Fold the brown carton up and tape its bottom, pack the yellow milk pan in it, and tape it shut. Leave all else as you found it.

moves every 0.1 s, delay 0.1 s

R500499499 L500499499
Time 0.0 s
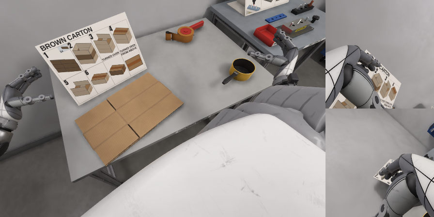C558 R591591375446497584582475552104t509490633i525612635m507613635r489613631e607611236 L395605339579498562561515422104t509510633i525388635m507387635r489387631e359578212 E460558

E510498
E535494
L501499499 E569488
E600483
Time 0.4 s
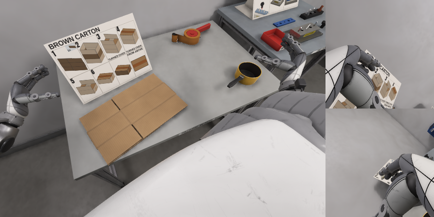C558 R597591371449497586584475549104t509490633i525612635m507613635r489613631e606611231 L399605343581498559558515420104t509510633i525388635m507387635r489387631e359578217 E463558

E617480
E616480
E595484
E560490
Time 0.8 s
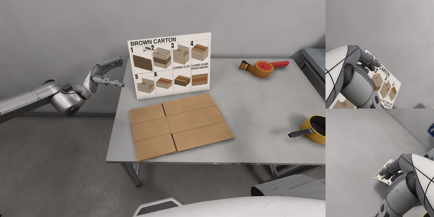C553 R651592306497497600597475503104t509490633i525612635m507613635r489613631e593613179 L464607376599498513513515402104t509510633i525388635m507387635r489387631e369580285 E491553

hold
R500500498
hold
hold
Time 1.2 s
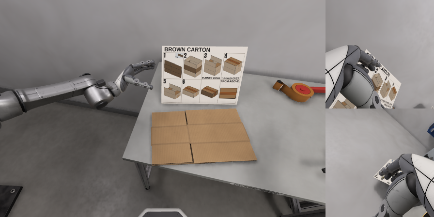C551 R661593282512497599596475488104t509490633i525612635m507613635r489613631e585613165 L487608379600498498498515401104t509510633i525388635m507387635r489387631e379580304 E500552

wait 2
R500499499
R500496499e500498501 L500496499e500497500
R500492499e500494501 L500491499e500493500
R499491499e500492501 L499490499e501491500
Re500496501 Le501495501
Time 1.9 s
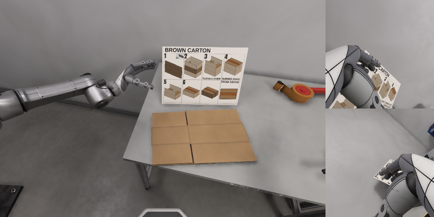C551 R661593282512497599596475488104t509490633i525612635m507613635r489613631e585613165 L487607379600498497498515401104t509510633i525388635m507387635r489387631e379580304 E500552

hold
R500499499
hold
hold
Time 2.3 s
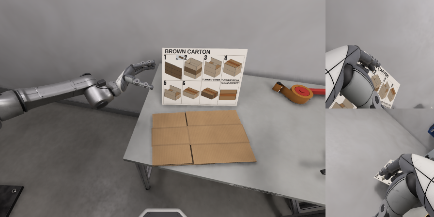C551 R661593282512497599596475488104t509490633i525612635m507613635r489613631e585613165 L487607379600498497498515401104t509510633i525388635m507387635r489387631e379580304 E500552

hold
B501495498
B503486496
B506476493
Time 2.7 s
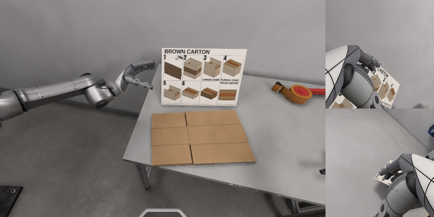C551 R661592282512497599596475488104t509490633i525612635m507613635r489613631e585613165 L487607379600498497498515401104t509510633i525388635m507387635r489387631e379580304 E500552

B508467490
B510459488
B512451486
L501499498 B513445483
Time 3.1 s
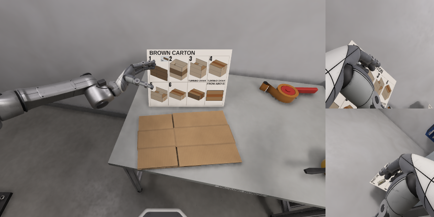C551 R661593282512497599596475488104t509490633i525612635m507613635r489613631e583613165 L487607380600498497498515401104t509510633i525388635m507387635r489387631e376580303 E500552

B514440481
B515435480
B516432480
B516431479
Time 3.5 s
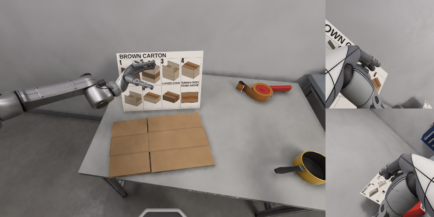C551 R661593282512497599596475488104t509490633i525612635m507613635r489613631e582613165 L487607379600498497498515401104t509510633i525388635m507387635r489387631e375580302 E500552

B516431479
B516431479
B515434480
B514438482
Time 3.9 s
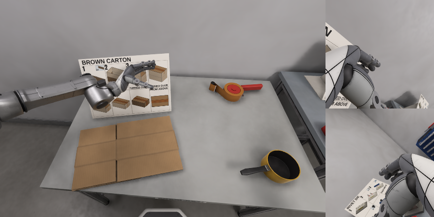C551 R661593282512497599596475488104t509490633i525612635m507613635r489613631e581613165 L487607379600498497498515401104t509510633i525388635m507387635r489387631e374580302 E500552

B514444483
B512450485
B510458487
B508465490
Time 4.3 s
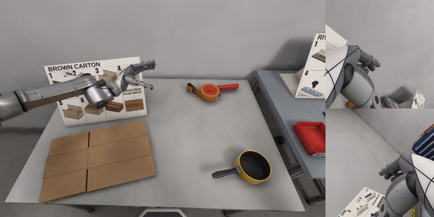C552 R661593282512497599596476488104t509490633i525612635m507613635r489613631e582613164 L487608379600498497498514401104t509510633i525388635m507387635r489387631e375580303 E500552

B507474492
B504484495
B502493498
hold
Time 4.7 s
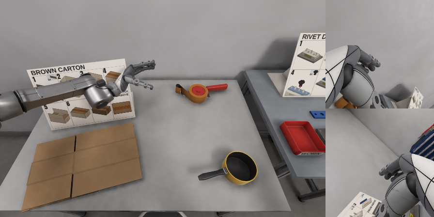C552 R660593282512497599596476488104t509490633i525612635m507613635r489613631e583613164 L486608379600498497498514401104t509510633i525388635m507387635r489387631e377580304 E500552

hold
hold
hold
hold
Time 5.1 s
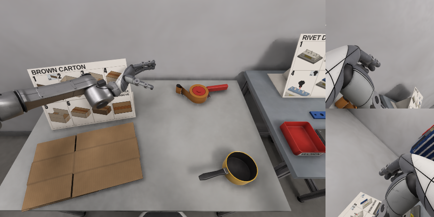C551 R661593282512497599596475488104t509490633i525612635m507613635r489613631e585613165 L487607379600498497498515401104t509510633i525388635m507387635r489387631e379580304 E500552

Rt499496499i500506498m500502499
Rt498487494i500516491m500511494r500506497
Rt498478488i500525483m500518488r500512493
Rt498476484i500522482m500524481r500521486
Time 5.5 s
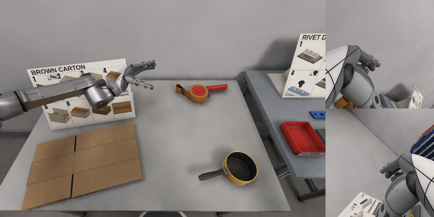C551 R661593282512497599596475488104t508482630i525622630m507619632r489616630e585613165 L487607379600498497498515401104t509510633i525388635m507387635r489387631e379580304 E500552

Rt498483487i500516485m500516486r500521484
Rm500512490r500518484
Ri500503496m500506495 L499499499
hold
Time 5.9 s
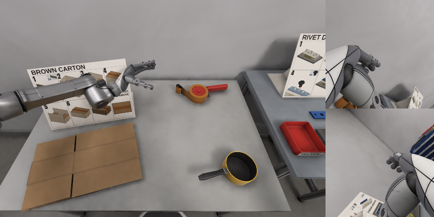C551 R661593282512497599596475488104t506461615i525642613m507640615r489641611e585613165 L487607379600498497498515401104t509510633i525388635m507387635r489387631e379580304 E500552

hold
R499500501501499501500
R497501506504498505500
R494503513508495510500
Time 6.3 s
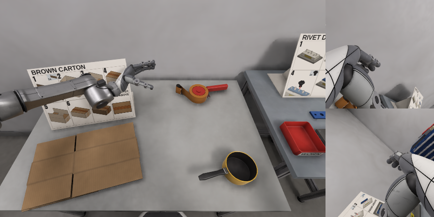C551 R661593282511496599597477488104t506461615i525642612m507643613r488643608e585613165 L487607379600498497498515401104t509510633i525388635m507387635r489387631e379580304 E500552

R491504521512493515500
R488505529516490520500
R485507537519488525500e513516524
R482508544522485530500e515517529
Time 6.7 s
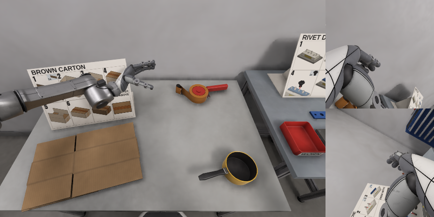C551 R656594293502478598600503498104t506461615i525642612m507643612r489643608e587618171 L487607379600498497498515401104t509510633i525388635m507387635r489387631e379580304 E500552

R477508551524483536500e513521536
R472508557525480541500e514522542
R467509563525478546500e515522547
R460509569524475550500e517520552
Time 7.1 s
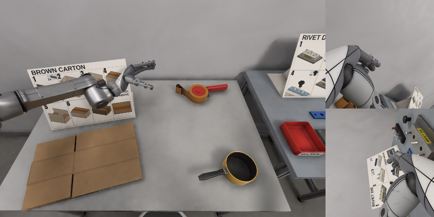C551 R646596315500445583580550533104t506461615i525642612m507643612r489643608e593626186 L487608379600498497498515401104t509510633i525388635m507387635r489387631e379580304 E500552

R452510575521473554500
R443510579518470558500e522511560
R432510581513468561500e524506564
R421510581507467562500e525500568
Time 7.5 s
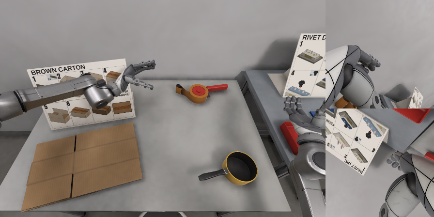C551 R628599343519429568516571569104t506461615i525642612m507643612r489643608e598635210 L487607379600498497498515401104t509510633i525388635m507387635r489387631e379580304 E500552

R409511579500465562500e526494571
R397510573493464561500e526488575
R389512563486464559500e525482576
R385514550478464556500
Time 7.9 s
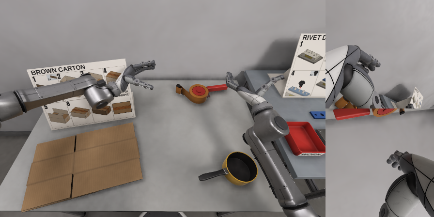C552 R585605380537460584420533551104t506461615i525642612m507643612r489643608e603636239 L487608379600498497498515401104t509510633i525388635m507387635r489387631e379580303 E500552

R386517537471466551500
R390522523464469545500e519462576
R400526510458473539500e517455574
R416530501454479533500e515449570
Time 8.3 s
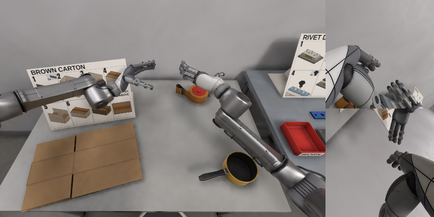C552 R542614394509511599402482510104t506461615i525642612m507643612r489643608e607626269 L487607379600498497498515401104t509510633i525388635m507387635r489387631e379580303 E500552

R433533495451485527500e511445566
R451534492451492521500e507443561
R468533492454499513500e502442555
R482531495459504505500e497441551
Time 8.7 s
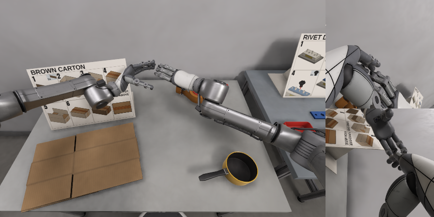C552 R509632391472571565416449519104t506461615i525642612m507643612r489643608e610608295 L487607378600498497498515401104t509510633i525388635m507387635r489387631e379580303 E500552

R495528500464509500500e493442546
R506524505469514497500e490443541
R517518509474517495500e490445534
R527512513478519494500e489447529
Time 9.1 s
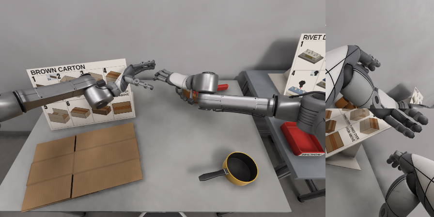C552 R508645391479594527422467554104t506461615i525642612m507643612r489643608e608586312 L487607378600498497498515401104t509510633i525388635m507387635r489387631e379580303 E500552

R534506516481521494500e490447524
R538501518485523495500e489452520
R539496519489523495500e489456516
R539491519492522495500e490460512
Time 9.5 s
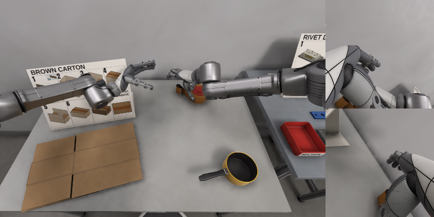C552 R523648398491599507443490581104t506461615i525642612m507643612r489643608e604566322 L487607378600498497498515401104t509510633i525388635m507387635r489387631e379580303 E500552

R538488519495520495500e490466510
R535487517497518496500e491469507
R531488514498516497500e491475506 Le502500502
R526488511499513498500e493480505
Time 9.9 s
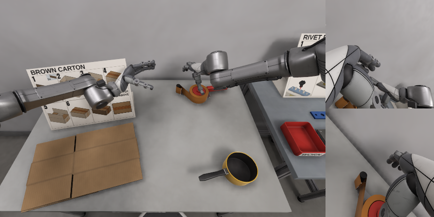C552 R539644406498600501468498595104t506461615i525642612m507643612r489643608e602550325 L487607378600498497498515401104t509510633i525388635m507387635r489387631e378580303 E500552

R520490508499510498500e493486504 Le502499502
R513492505500507498500e494491503
R507496502
R502498500
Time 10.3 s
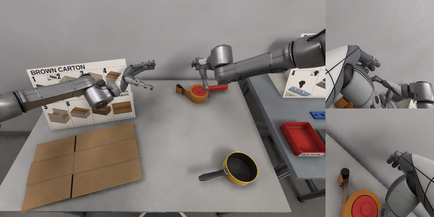C552 R546641409500600500481500598104t506461615i525642612m507643612r489643608e601544326 L487608378600498497498515401104t509510633i525388635m507387635r489387631e378581303 E500552

R500500499500500500500
hold
R500499498
R500507497t500501500i500497503m500497503r500497503
R500528493t500505503i500494506m500493506r500493506
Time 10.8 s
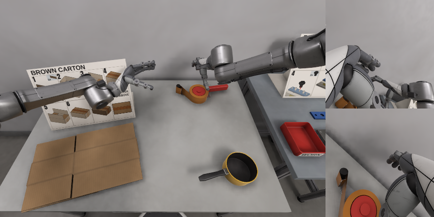C552 R546641409500600500482500598104t506461615i525642612m507643613r489643608e601544326 L487608378600498497498515401104t509510633i525388635m507387635r489387631e379581303 E500552

R499544491t501508506i500491509m500490509r500491509
R499541493t501509509i500489510m500489510r500489509e493536501
R500531496t501510508i500491507r500492507
R500525497t499509506i500495502m500497501r500494504
